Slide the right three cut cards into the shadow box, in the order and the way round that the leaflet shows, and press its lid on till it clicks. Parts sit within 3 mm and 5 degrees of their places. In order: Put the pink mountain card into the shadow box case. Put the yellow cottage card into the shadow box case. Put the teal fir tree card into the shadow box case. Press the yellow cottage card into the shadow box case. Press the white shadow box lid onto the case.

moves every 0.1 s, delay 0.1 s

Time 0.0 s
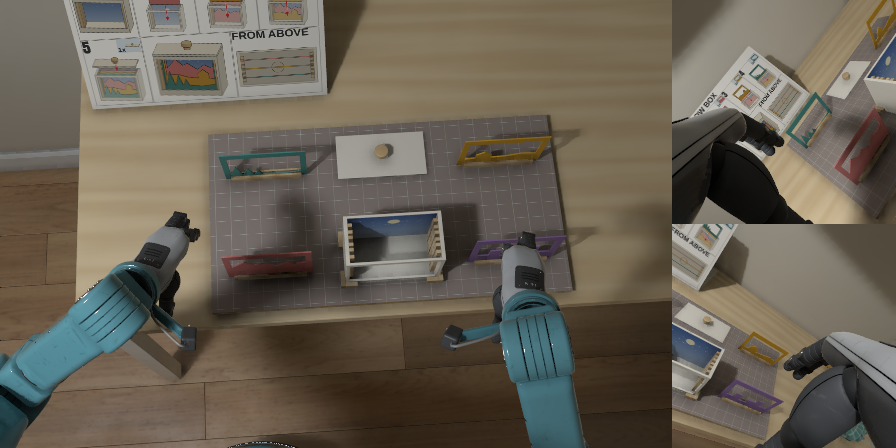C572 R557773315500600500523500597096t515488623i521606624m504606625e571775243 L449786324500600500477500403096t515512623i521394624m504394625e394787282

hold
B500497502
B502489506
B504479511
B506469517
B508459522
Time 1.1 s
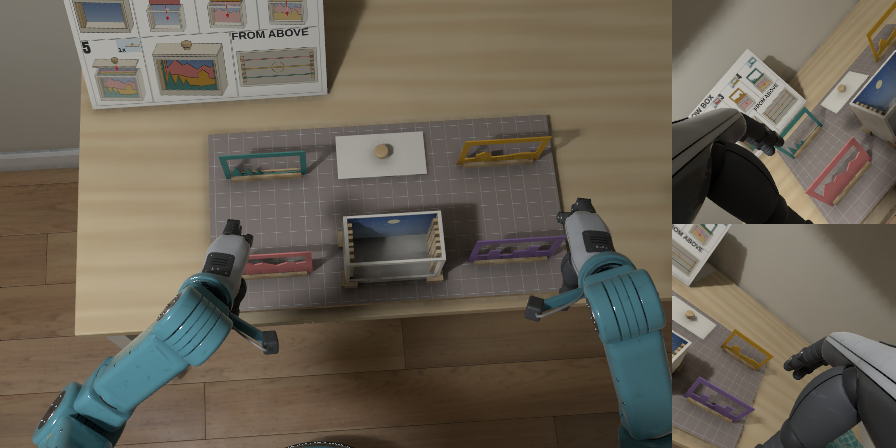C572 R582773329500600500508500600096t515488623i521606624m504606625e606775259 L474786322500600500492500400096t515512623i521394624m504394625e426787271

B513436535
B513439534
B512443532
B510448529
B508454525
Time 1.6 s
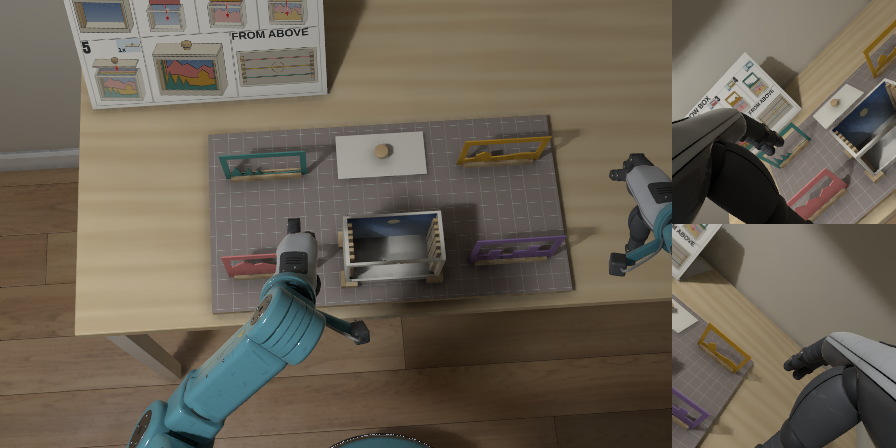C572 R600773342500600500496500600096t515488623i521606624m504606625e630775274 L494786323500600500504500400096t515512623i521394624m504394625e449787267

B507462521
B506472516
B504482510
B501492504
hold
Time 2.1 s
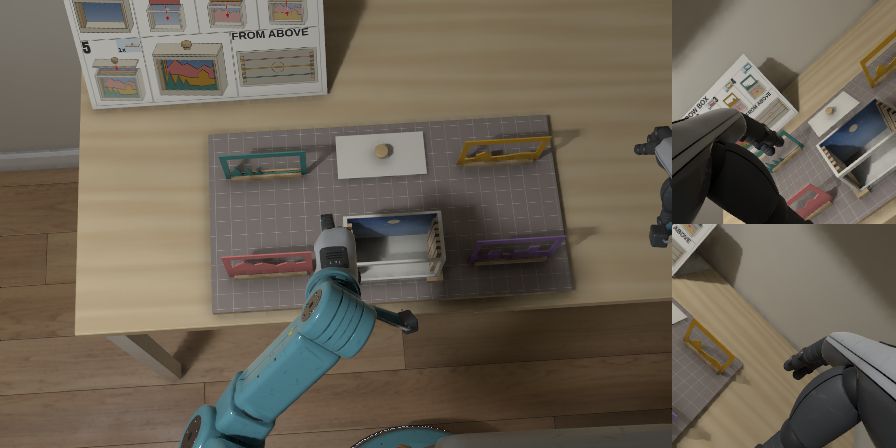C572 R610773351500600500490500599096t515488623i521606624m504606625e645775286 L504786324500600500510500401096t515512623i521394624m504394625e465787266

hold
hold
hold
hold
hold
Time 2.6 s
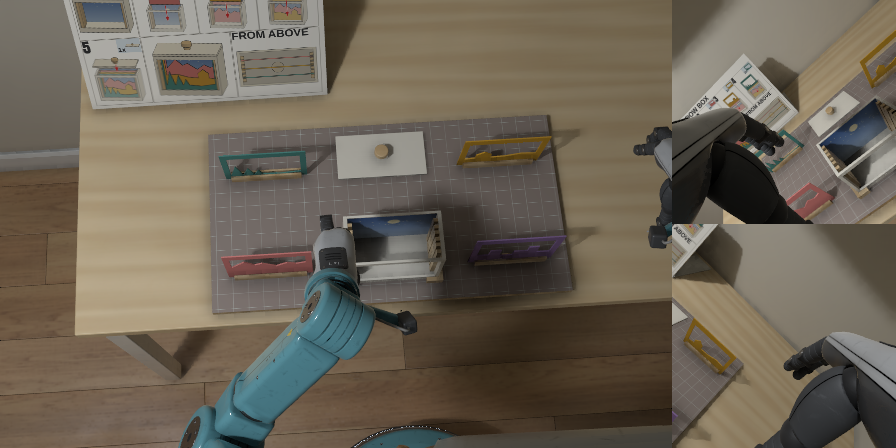C572 R609773350500600500490500599096t515488623i521606624m504606625e645775286 L504786324500600500510500401096t515512623i521394624m504394625e466787266

hold
hold
R495506509t500501501i500499501m500498500e502497502 L495503503t500499500i500501500m500502500
R490512518t500507501i500493501m500493500e502494505 L488507507t500493501i500507501m500507500
R485518526t500511501i500488501m500488500e495497509 L482511510500501500500t500489501i500512501m500512500
R483522530500501500500t500515501i500487500m500488500 L478513512t500485501i500514501m500512500
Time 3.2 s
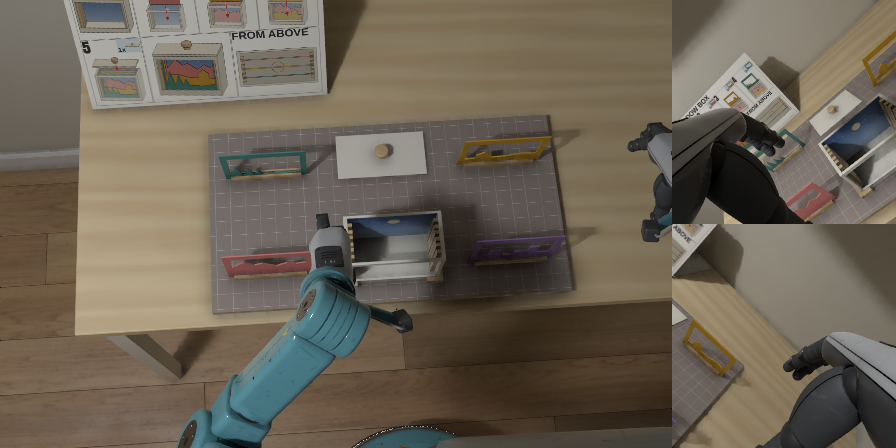C572 R607776355500600500490500599093t515493624i521600625m504601625e645773289 L501788326500600500510500400093t515507624i521400625m504399625e462787263

R481523532t500513500i500488500m500488500 L476513514500501500500t500487500i500512500m500512500
R481523533t500512500i500488500m500488500 L475514515500501500500t500488500i500511500m500512500
R481523533t500513500i500488500m500488500 L475515514t500487500i500511500m500512500
R480523533501501500500t500513500i500488500m500488500 L475515514501501500500t500487500i500511500m500512500
R480523533t500511500i500488500m500488500 L476516514t500489500i500512500m500512500
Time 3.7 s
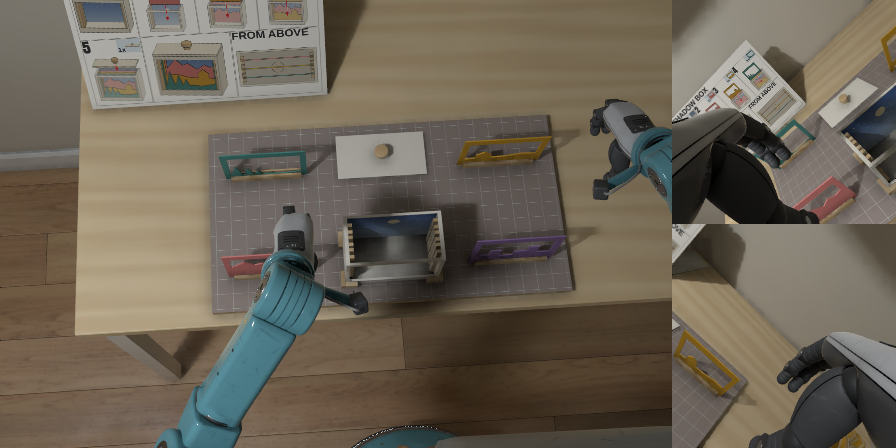C572 R597789372500600499491501600052t515514625i521579625m504581625e633774296 L488795333500600499508499400052t515486625i521420626m504419625e454786258

R480524533t500509500i500488500m500488500 L477518513500501500500t500491500i500513500m500512500
R482526532t500509500i500489500m500488500 L480522511t500491500i500512500m500512500
R483529529501501501500t500510500i500494500m500495500 L483525509t500490500i500506500m500505500
R486533523t500504500i500496500m500495500 L488526507t500496500i500504500m500505500
R490536516t500504500 L493525504t500496500
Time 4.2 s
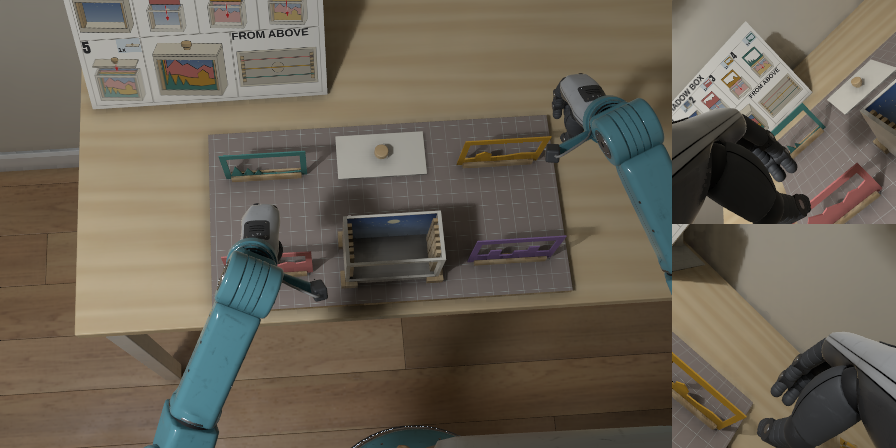C572 R588801387500600499492501600023t515527625i521564626m504566625e623772302 L478805339500600499507499400023t515473625i521436626m504434625e451785254

R495532509t500504499i500495499m500497499 L497520502501501500500t500496499i500505499m500503500
R498525504t500502500i500499500m500499500 L499515500t500498500i500501500
R499514501i500501500 L500508500
R499504500501500500500
R500500500 Li500499500
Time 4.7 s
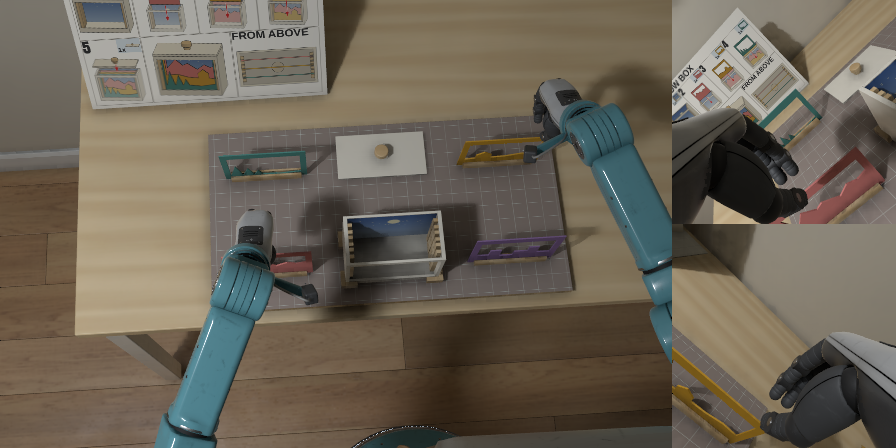C572 R585815392500600499492501600016t515531624i521561625m504563625e618773302 L476815340500600500506500400016t515469624i521439626m504438625e451786250

hold
L500502500
L500511500
L500521500500499500500
L500523500
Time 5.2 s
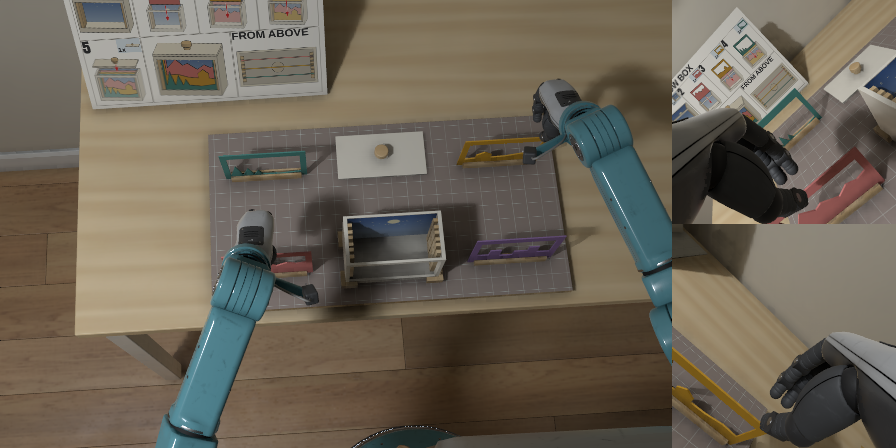C572 R585815392500600500492500600016t515531625i521562625m504563626e618773302 L476817340500600500506500400016t515469625i521438626m504438625e452787250

L501518500
L500510500
hold
hold
Lt500496500i500504500m500503500
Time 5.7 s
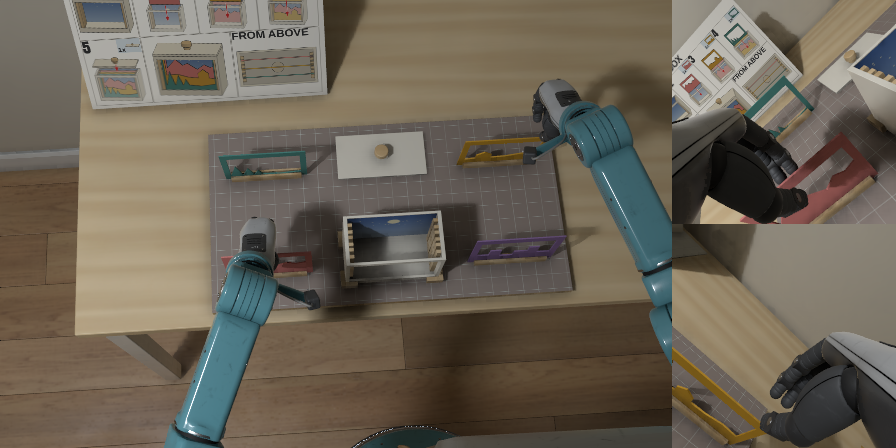C572 R585815392500600500492500600016t515531625i521562625m504563626e618773302 L476824340500600500507500400016t515469625i521438626m504438625e453788248

Lt500494500i500506500m500505500
Lt500494500i500506500m500505500
Lt500494500i500507500m500506500
Lt500495500i500507500m500506500
Lt500494499m500506499
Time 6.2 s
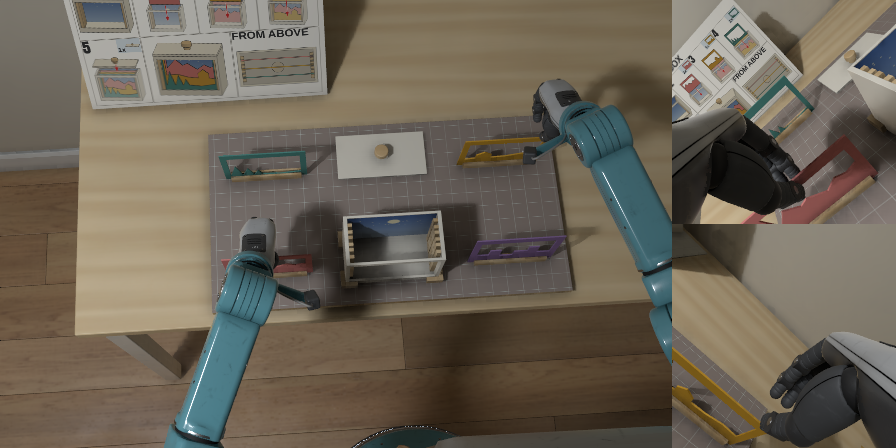C572 R585815392500600500492500600016t515531625i521562625m504563626e618773302 L476824340500600500507500400000t515461625i521446626m504446626e453788248

Lt500496498i500504498m500501499
Lt500493497i499505498m500501499
hold
Lt500492498i499505498m500502499
Lt501493498
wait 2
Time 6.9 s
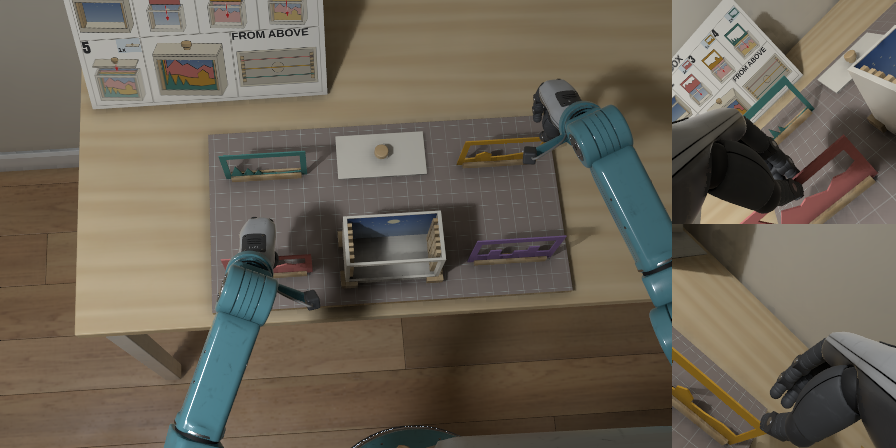C572 R585815392500600500492500600016t515531625i521562625m504563626e618773302 L476824340500600500507500400000t515460624i521447626m504447625e453788248

L500489500
L500475500
L500463501
L501455501501500500500
L504451501
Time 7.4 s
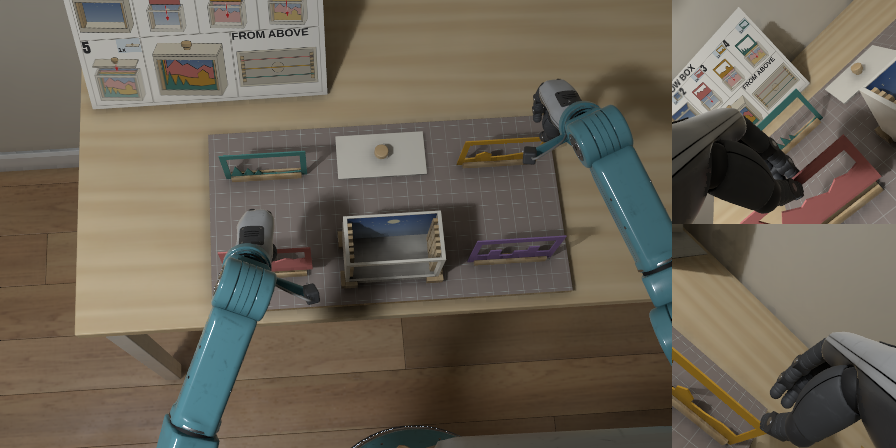C572 R585815392500600500492500600016t515531625i521562625m504563626e618773302 L476810340500600501507501400000t515460624i521447626m504447625e451786252

L509450502501500500500
L521455505
L534464508501500500500
L544478510
L549491511
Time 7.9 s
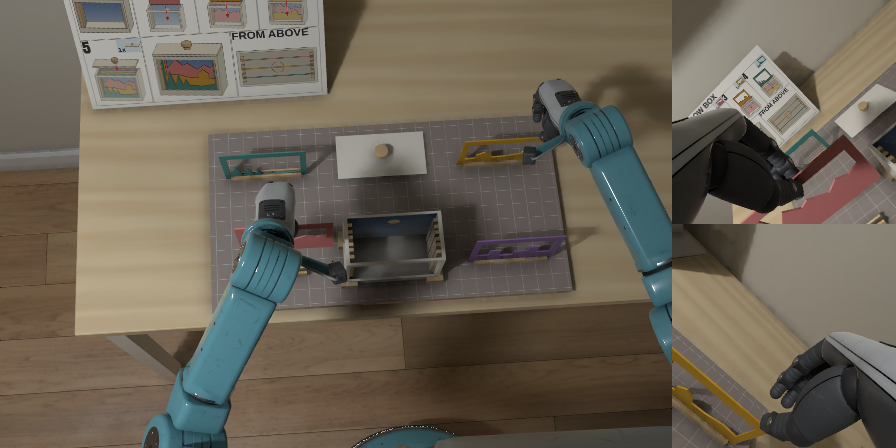C572 R585815392500600500492500600016t515531625i521562625m504563626e618773302 L489789344500600503507503400000t515460624i521447626m504447625e458783268

L551499511501501500500
L552502512
L552503512501500500500e528494521
L551503511e518487525
L542503509501500500500e509484524
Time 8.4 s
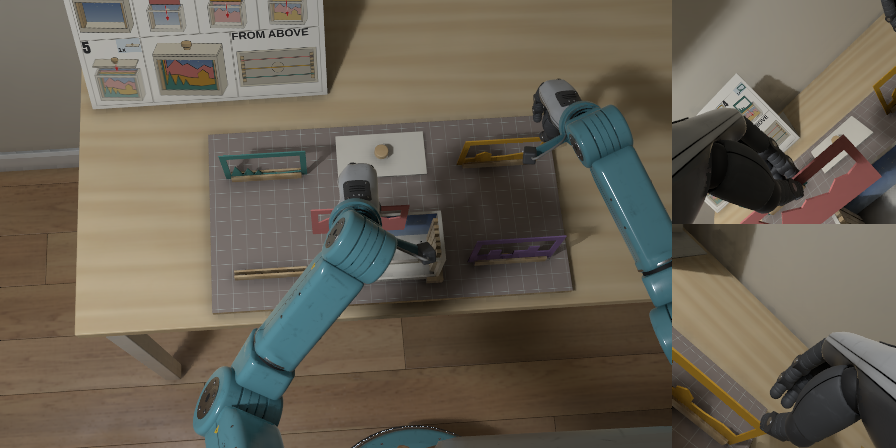C572 R585815392500600500492500600016t515531625i521562625m504563626e618773302 L517790350499600504507504400000t515460624i521447626m504447625e473780281

L531502507e504485519
L516501504e501490511
hold
L500500500
hold
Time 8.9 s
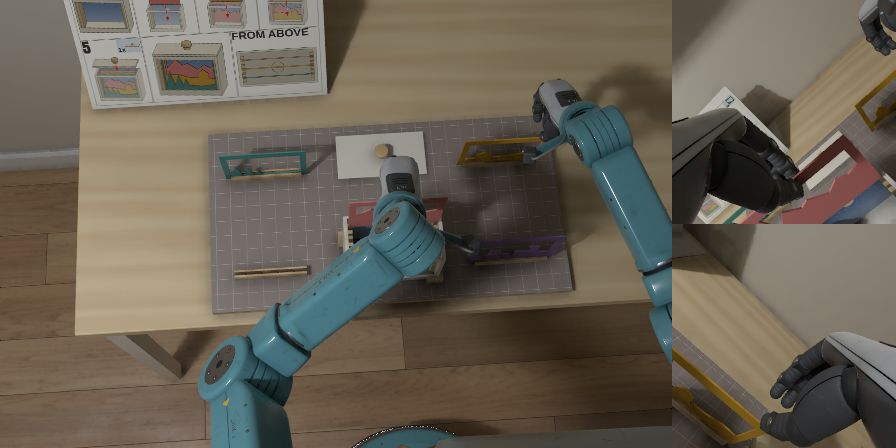C572 R585815392500600500492500600016t515531625i521562625m504563626e618773302 L525791352499600505507505400000t515460624i521447626m504447625e474776286

hold
L503502501500500503500
L505504502500499506500
L504505501500499505500
L502506500500499503500
L501508500
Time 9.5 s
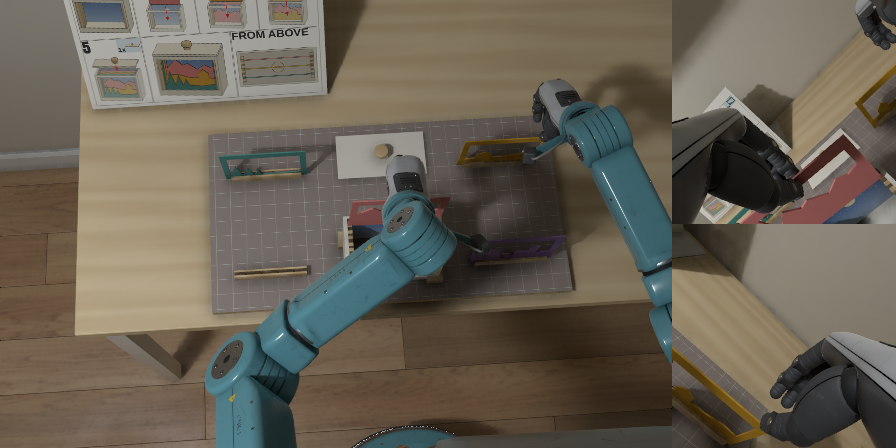C572 R585815392500600500492500600016t515531625i521562625m504563626e618773302 L526792352493600505507505400000t515460624i521447626m504447625e477776287

L501509500
L501506500
hold
hold
L501500500
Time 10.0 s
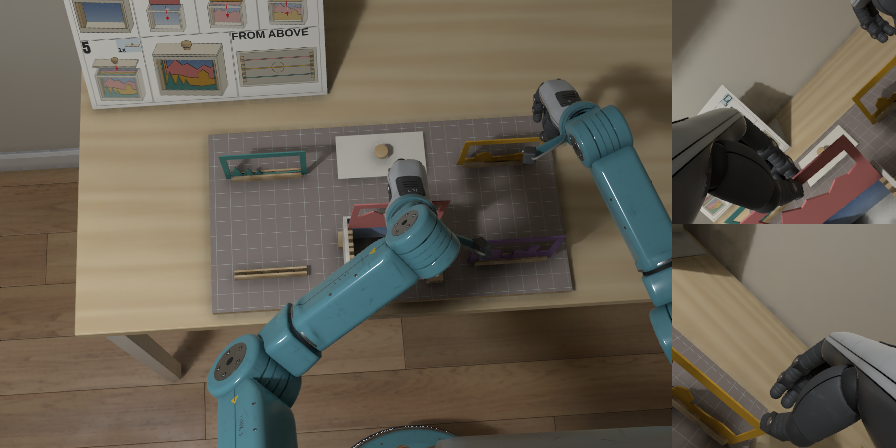C572 R585815392500600500492500600016t515531625i521562625m504563626e618773302 L527795352492600504508505400000t515460624i521447626m504447625e477776286

L501502500
L500504500501501498500
L498506500
L498504500500500499500
hold
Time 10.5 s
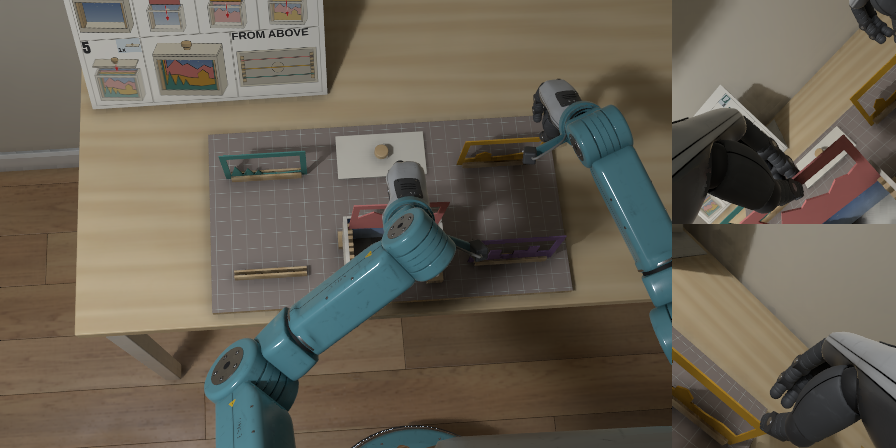C572 R585815392500600500492500600016t515531625i521562625m504563626e618773302 L526797352494600505507506400000t515460624i521447626m504447625e476777285

L500500500
hold
R500502500 L499502500500500499500
R499511500 L497510500500500498500
R499520501500501500500 L496520500500500496500
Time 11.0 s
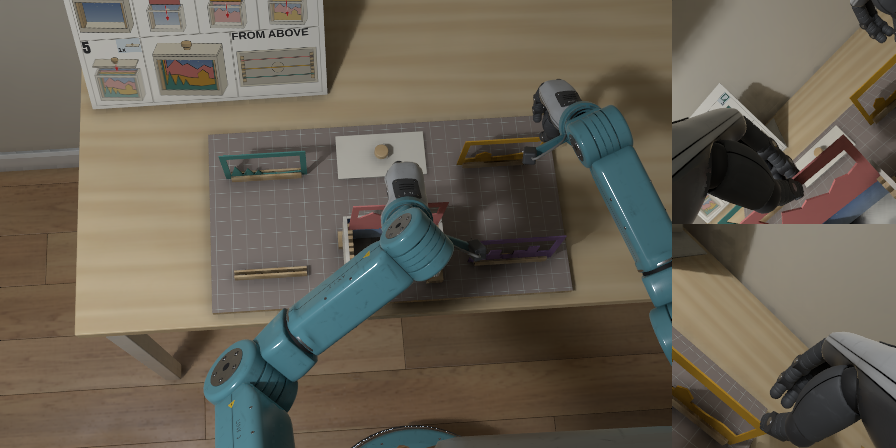C572 R585817392500600500492500600016t515531625i521562625m504563626e617773302 L526799352496600505507505400000t515460624i521447626m504447625e475778284

R499522501 L496528500
R499518500t500503500i500497500m500497500 L498533500500500498500
R500511499t500506500i500495500m500494500 L500533499
Ri500495500 L500530500
Rt500505500i500495500m500494500 L499523500
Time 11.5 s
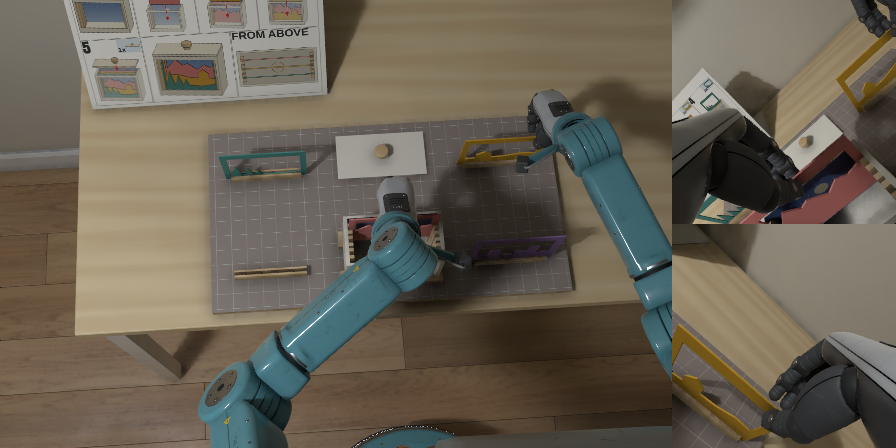C572 R585825392500600500493500600009t515535625i521559625m504559626e615774301 L525813352499600505507505400000t515460624i521447626m504447625e474782278

Rt500505500i500495500m500494500 L499516500t500495499i500504499m500501500e498502497
Rt500505500i500494500m500494500 L500509500t500498500i500501500e498500499
Rt500502499i500498499m500499499 Lt500501500i500499500m500499500
Rt500506497i500497498m500499498
Rm500499498 Lt500502499i500498499m500498499
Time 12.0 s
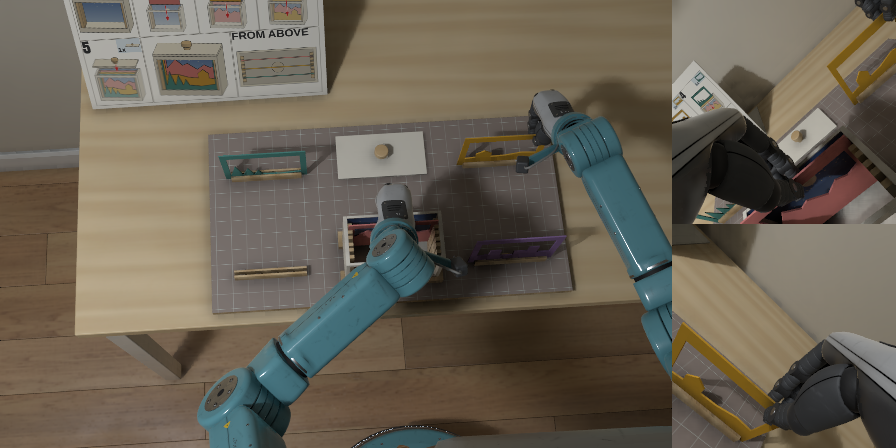C572 R585824392500600500493500600000t515539625i521553625m504554626e615774301 L525819352499600505507505400000t515461625i521446626m504446626e473783277

Rt500507498i500497499m500497499 Lt500503500i500497500m500497500
Lt500506500i500493500m500494500
Rt501506499i499496499 Lt500504500
hold
hold
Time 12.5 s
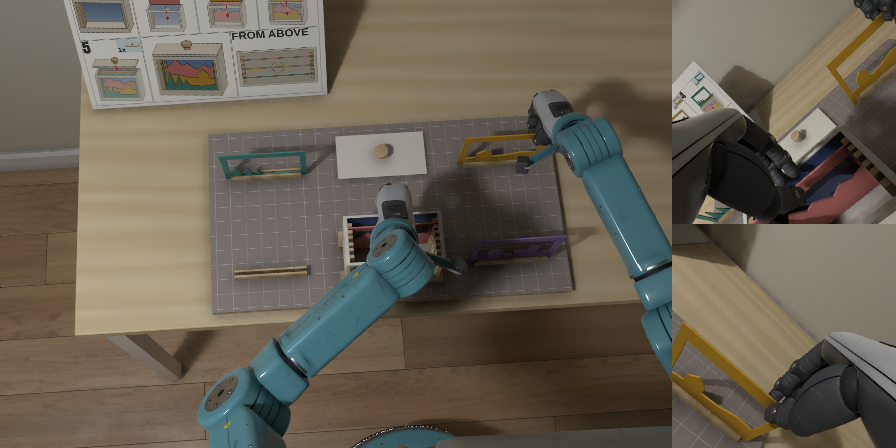C572 R585824392500600500493500600000t515540625i521553625m504554626e615774301 L525819352499600505507505400012t515467624i521440625m504440625e473783277

hold
L500500498
L500500497i501498500
L500500498
Li500500499
Li500501500
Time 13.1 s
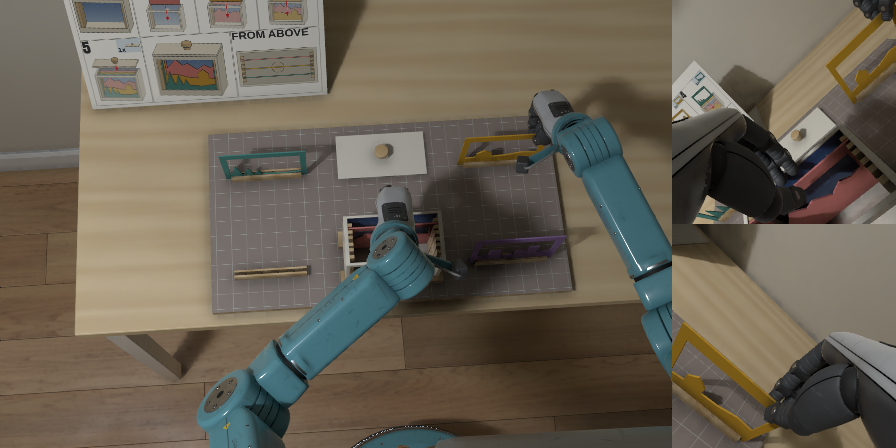C572 R585824392500600500493500600000t515540625i521553625m504554626e615774301 L525819352499600505507505400013t515467624i521439625m504439625e473784276

hold
R500499500 L500497500t500504500i500497500m500497500
R500496499 L500484499500502500500m500496500
R500490498500499500500 L500471499500505500500m500497500
R500481498500497500500 L500470498500511500500
R500471499500493500500 L500475497500517500500
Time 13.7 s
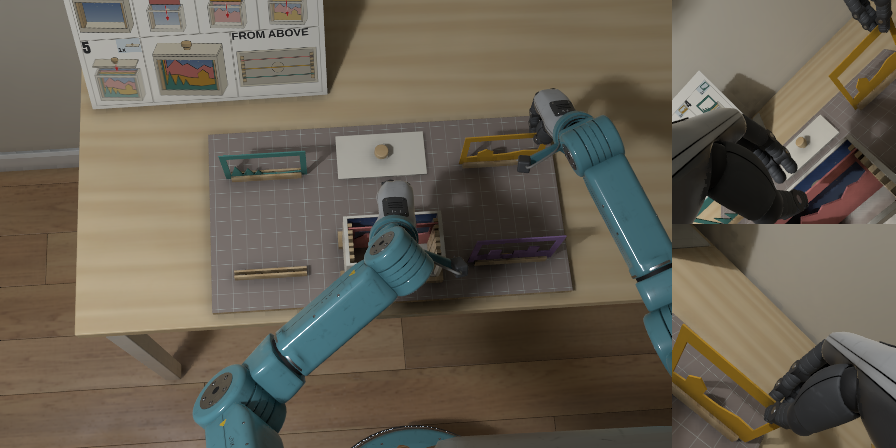C572 R585821392500600500492500600000t515540625i521553625m504553625e616775301 L525811351500600505502505400020t515470624i521436625m504436625e472782277

R500463500500488500500 L500480498500519500500
R500459500500483501500 L500484498500519500500
R500459500500481501500 L500485497500520500500
R498460499500480501500 L500485497499520500500
R493464497500480501500 L500485498499520499500
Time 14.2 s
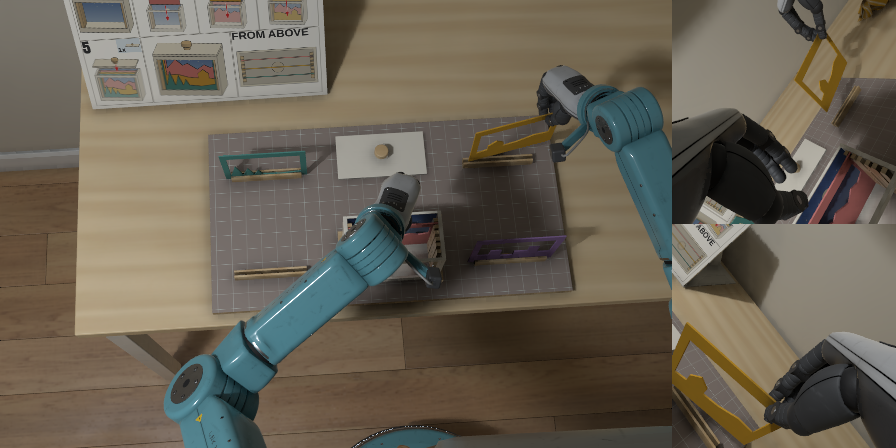C572 R584799391499600501462499593000t515540625i521554625m504553625e624768305 L525800349501600505464505407020t515471624i521436625m504436625e462776281

R490469496500481500500 L500485498500519499500
R485474494500481500500 L499485497500519500500
R481478491500481501500 L499485497500520500500
R476484489500481501500 L500486497499520500500
R472489488500481501500 L500486497499519500500
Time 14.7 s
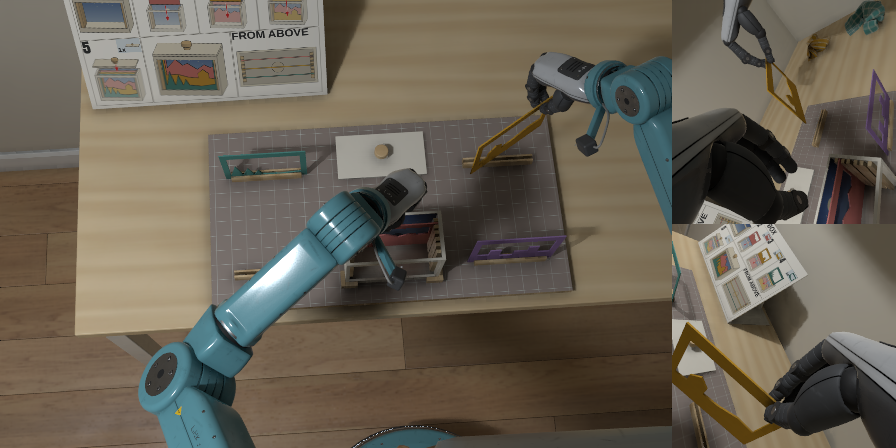C572 R577787388498600501435498576000t515540625i521554625m504553625e624762309 L525793348503600504435505424020t515471624i521436625m504436625e457771283

R468494485500481501500 L500485498500519500500
R464498483500481501500 L500485498500519499500
R461500483500481501500 L500485497500520499500
R461501483500481501500 L499486497499520500500
R461502482500481500500 L500486498499519500500
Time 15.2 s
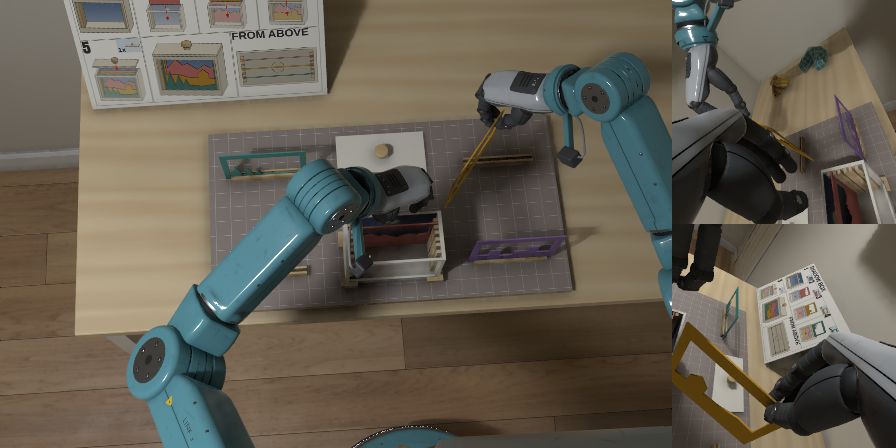C572 R556785379496600501411496545000t515540625i521554625m504553625e615761312 L525785346505600502411505455020t515471624i521436625m504436625e454763289

R461502482500481500500 L501485498500519500500
R461501483500481501500 L500485497500520500500
R461501482500480501500t500506498 L500486497500519500500
R461501482501480501500 L500488498500516500500
R462501483501482501500 L500490498500512500500
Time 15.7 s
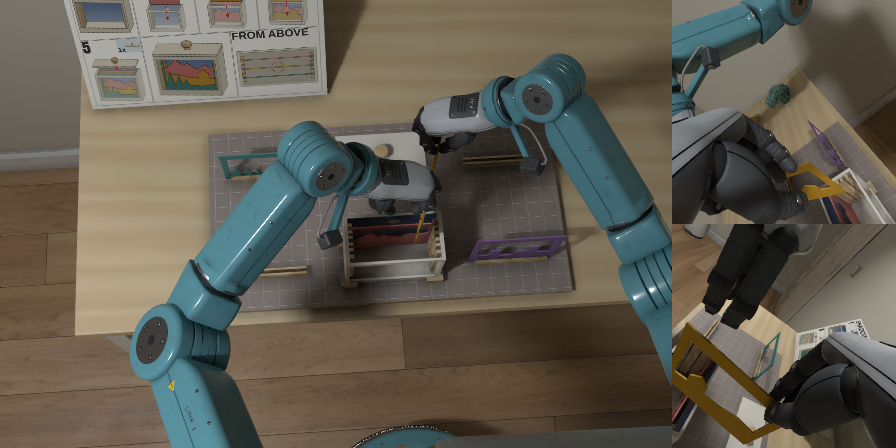C572 R535786369496600500401496511000t515540625i521554625m504553625e601757314 L526777345505600501401505488020t515471624i521436625m504436625e457757294

R468501486500485501500 L500495499499507500500
R476500489500488500500e484488503 L500499500
R487500494500493500500 L500500500500500500500
hold
hold
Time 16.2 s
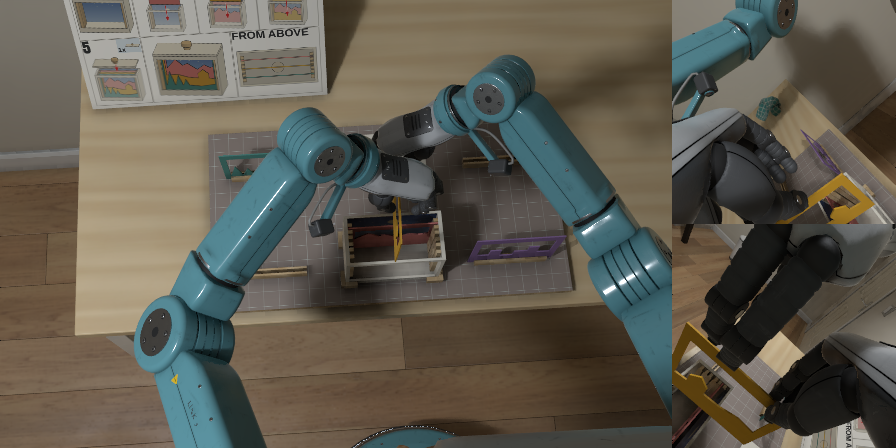C572 R525786364495600499400495493000t515540625i521554625m504553625e594753315 L525776345506600500400506494020t515471624i521436625m504436625e458756296

hold
L499509500501502501500
L499518500503503502500
L499520499503503501500
L499517499502502501500
L499514500
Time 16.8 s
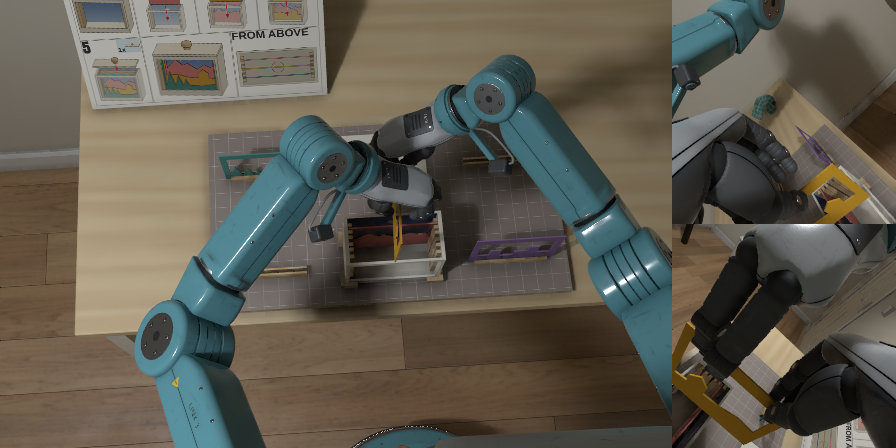C572 R525786364495600499400495493000t515540625i521554625m504553625e594753315 L525782345504600503400504497020t515471624i521436625m504436625e457759294

L500513500
L500508500
hold
hold
Lt500497500i500502500m500503500
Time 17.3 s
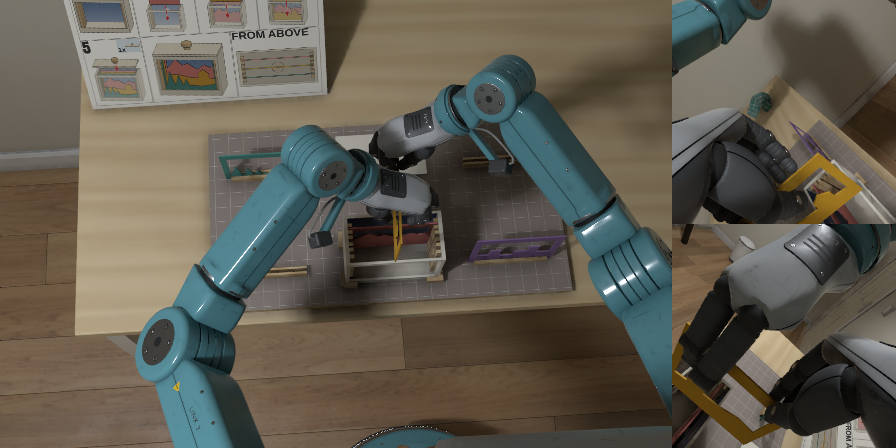C572 R525786364495600499400495493000t515540625i521554625m504553625e594753315 L525787345503600504400503498020t515471624i521436625m504436625e458760293

Lt500495500i500504500m500505500
Lt500495500m500505500
Lt500495500i500504500m500505500
Lt500496500i500504500m500505500
Lt500496500i500504500m500505500
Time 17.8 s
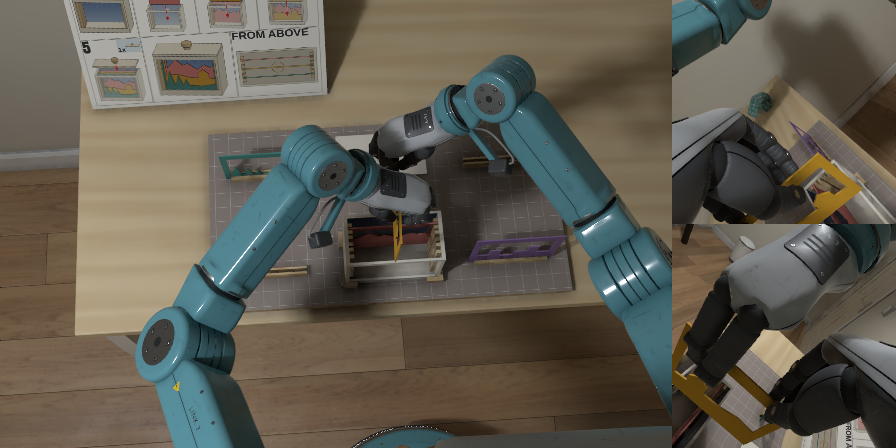C572 R525786364495600499400495493000t515540625i521554625m504553625e594753315 L525787345503600504400503498008t515465624i521441625m504442625e458760293

Lt500496500i500504500m500505500
Lt500496500i500504500m500505500
Lt500495500i500505500m500501500
Lt500501500i500505500
Lt500495498i500501499m500503498
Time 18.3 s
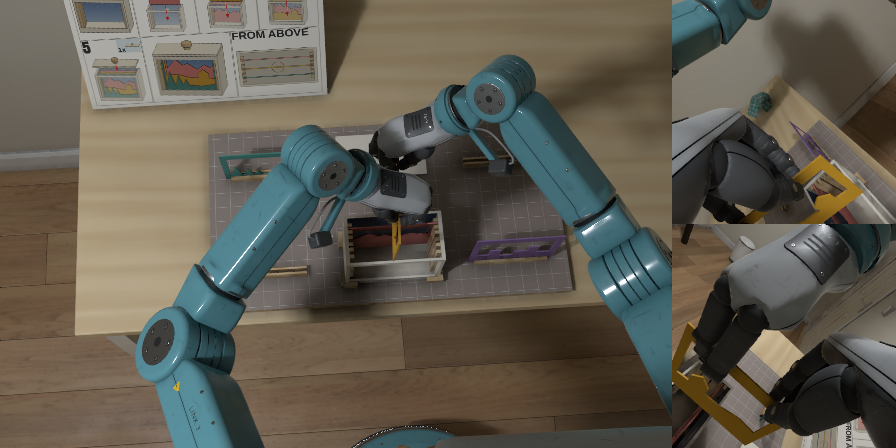C572 R525786364495600499400495493000t515540625i521554625m504553625e594753315 L525787345503600504400503498000t515461625i522447626m504446626e457760293

Lt501493497i499502498m500505498
Li499501499m500503499
Rt499505498i500497499m500499499 Lt501493498i500502499m501504499
Rt500502500i500499500m500499500 Li500503499
Rt500499500i500501500m500501500
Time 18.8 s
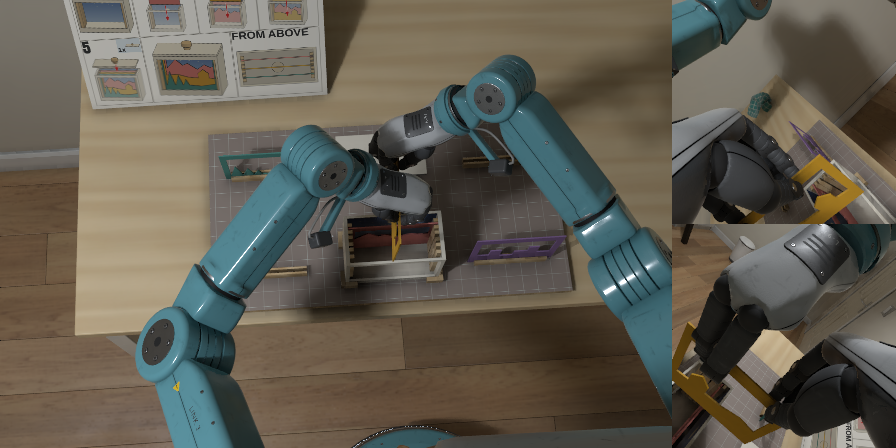C572 R525786364495600499400495493000t515540625i521554626m504553625e594753315 L525787345503600504400503498000t515460624i521447625m504447626e458760293

Rt500499500i500501500m500501500 Lm500504498
Rt500498500i500502500m500502500
Rt500497500i500502500m500503500
Rt500494500i500505500m500506500
Rt500493500i500507500m500508500
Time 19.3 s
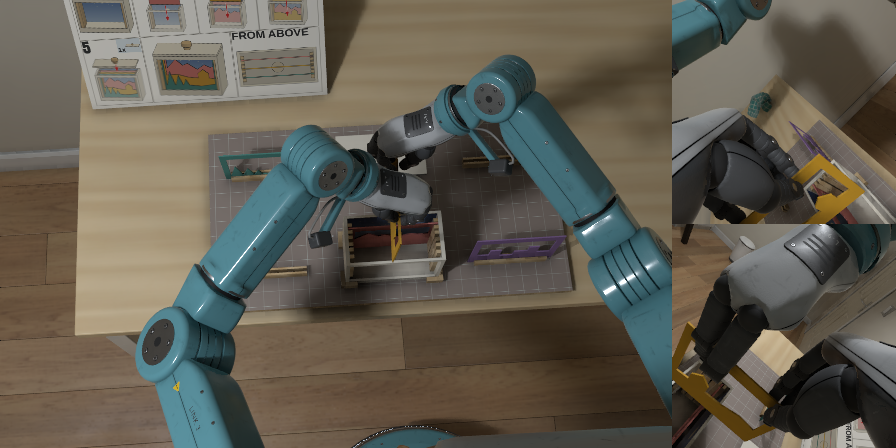C572 R525786364495600499400495493007t515536625i521558626m504558626e594753315 L525787345503600504400503498000t515460624i521447625m504447626e458760293

Rm500506500
hold
hold
hold
R500498500t500498500i500501500m500501500
R501486500t500493500i500506500m500506500
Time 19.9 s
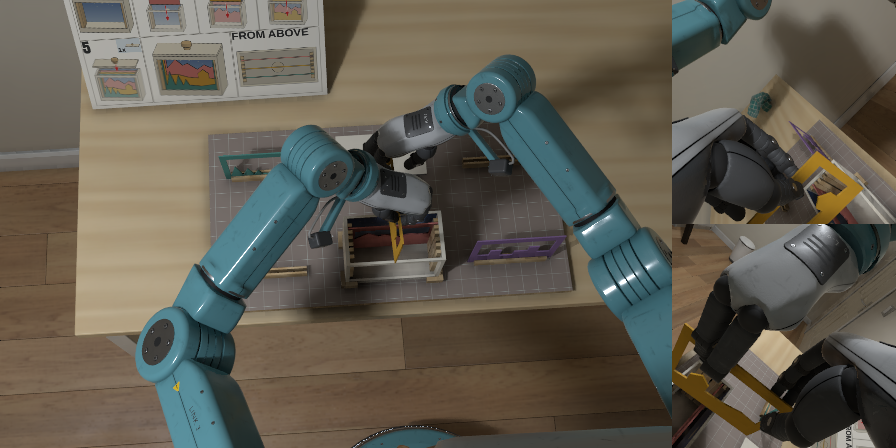C572 R525786364495600499400495493018t515531625i521563626m504564626e594753315 L525787345503600504400503498000t515460624i521447625m504448626e457760293

R506473500t500489500i500511500m500511500 L500500500500499500500
R523474501 L501500501500495500500
R542483503 L502500501500489499500
R552490503500502500500 L504501501500485499500
R554493503500504500500 L504501501500482500500
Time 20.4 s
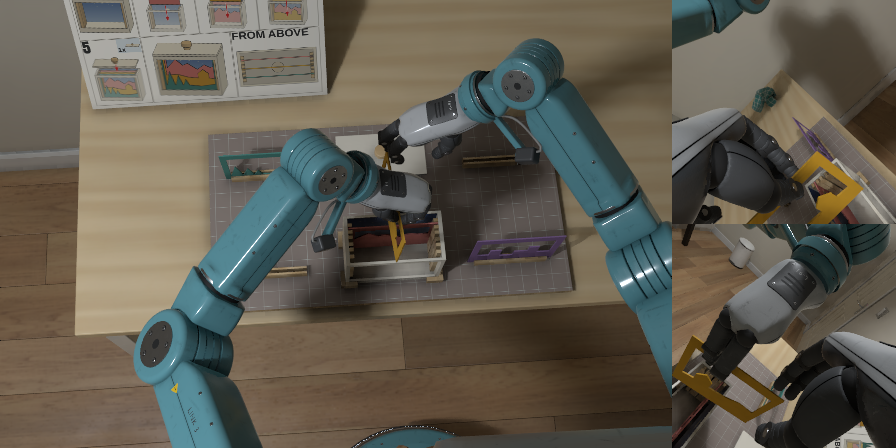C572 R537775365495600500400495493039t515520625i521574626m504575626e605753316 L525787345504600504401504487000t515460624i521447625m504448626e456762291

R553495502499507499500 L503501501500481500500
R553497502499511498500 L503501501500480499500
R553499502499515498500 L503501501500480499500
R552501501499517498500 L503501501500481499500
R551501501499518498500 L503501501500481499500
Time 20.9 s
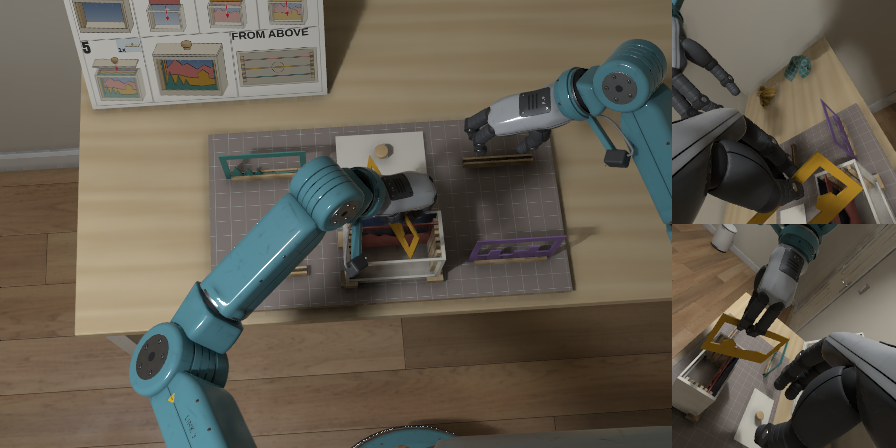C572 R563773366497600500401497510040t515520625i521575626m504575626e622757313 L527787346503600504410505456000t515460624i521447625m504448626e455765288

R549501501499517498500 L504501500500481500500
R541501501499515498500 L504501501500481500500t499493498
R531501501500511498500 L503501501500481500500
R516500501500506499500 L503502501499481499500
R505500500 L503502501500481499500
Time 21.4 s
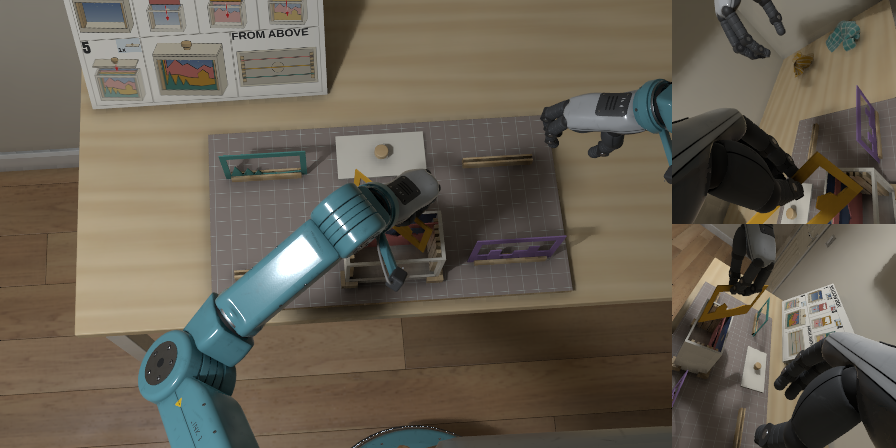C572 R587774367500600500408500539040t515520625i521575626m504575626e638760305 L529788346502600505434505425000t515460624i521447625m504448626e458769286

L503502501500481500500e510504501
L504501501500481500500
L504500501500481500500
L503501501499481500500
L503501501500480500500
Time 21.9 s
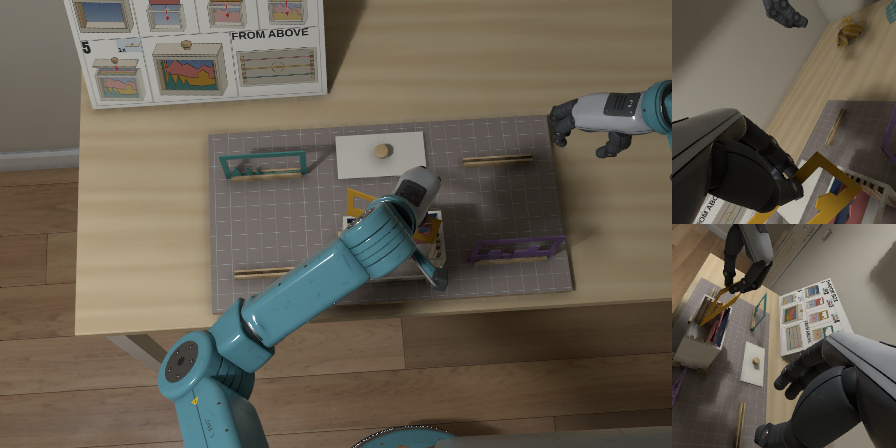C572 R587774367500600500408500539040t515520625i521575626m504575626e639760305 L531789347501600505461505408000t515460625i521446625m504448626e464771287

L503502501500480500500
L504501501500481500500
L504501501500482500500e513498506
L503501501500485500500e507493509
L501501501500488500500
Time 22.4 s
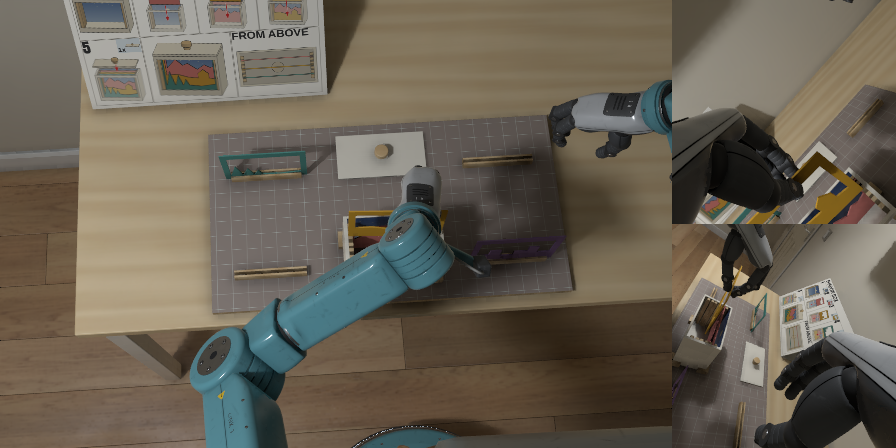C572 R587774367500600500408500539040t515520625i521575626m504575626e638760305 L532789347500600505498505400000t515460625i521446625m504448626e473772290

L501501500500493500500
hold
hold
hold
L498501501500503498500
